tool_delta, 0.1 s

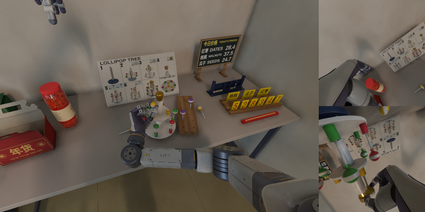R -27 436 482, 63 -48 61, -60 21 77, 13, tips 15 28 124, 15 66 125, 7 45 63, -10 43 56, -22 41 51. L -255 83 436, 0 100 0, 31 0 -95, 96, tips 15 12 123, 21 -106 124, 4 -106 125, -13 -107 122, -28 -104 102. Base. Head -18 42. Camera 630, 0 67 74, 100 0 0

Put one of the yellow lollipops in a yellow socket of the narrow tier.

R503498502501504503487t501507498i501493498m500500500r500500500l501500500 L500500500 B500500500
